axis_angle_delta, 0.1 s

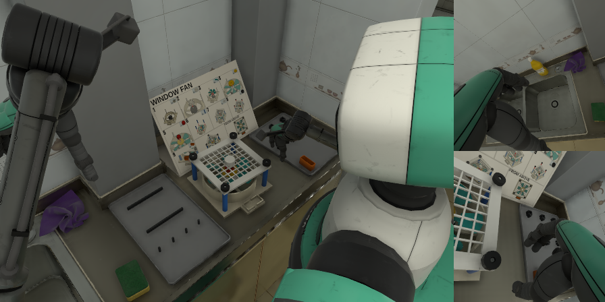R 314 -458 934, -6 -7 -100, 68 -74 1, 55, tips 15 12 124, 24 82 125, 6 82 125, -10 40 66, -22 39 60. L 424 173 1387, 0 0 -100, -100 0 0, 96, tips 15 12 123, 21 -106 124, 4 -106 125, -13 -107 122, -28 -104 102. Base. Camera 59 356 1719, 35 -64 -69, -87 -49 1

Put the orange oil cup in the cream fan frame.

right position: -2.4 -4.3 -1.0; rotation: -0.48 0.47 0.74 9.5; gripper: 7.6; thumb: 0.0 -1.0 0.0; index: 0.0 1.0 0.0; middle: 0.0 1.0 0.0; ring: 0.0 0.0 0.0; little: 0.0 0.0 0.0
left position: 0.0 -0.1 0.0; rotation: 0.88 -0.46 0.07 0.1
base: 0.0 0.0 0.0
